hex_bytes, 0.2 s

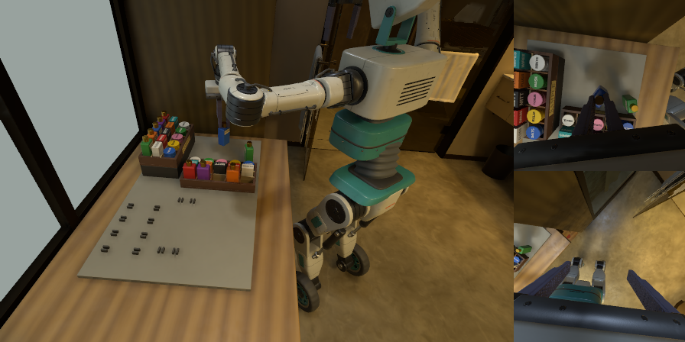R 351 222 1226, 0 100 0, 84 0 55, 128. L -95 498 936, -3 99 12, 97 1 23, 19. Base. Camera 664, 4 61 79, 100 -6 0

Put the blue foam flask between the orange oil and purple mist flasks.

8008008008008008000006F07AC77D8537F44C6E1F800800800
